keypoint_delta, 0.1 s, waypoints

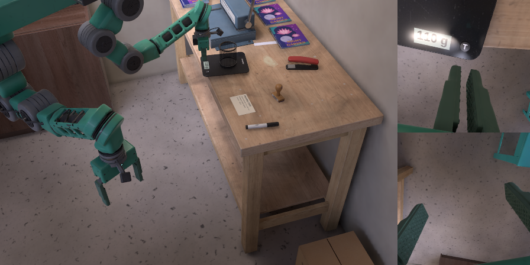R -266 924 733, 0 100 0, -71 0 -70, 104. L -43 1133 1623, 0 100 0, 6 0 -100, 10. Base. Camera 1221, -4 70 71, 100 6 0

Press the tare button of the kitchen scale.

R500500500 L482462499502500451496500548 B500500500
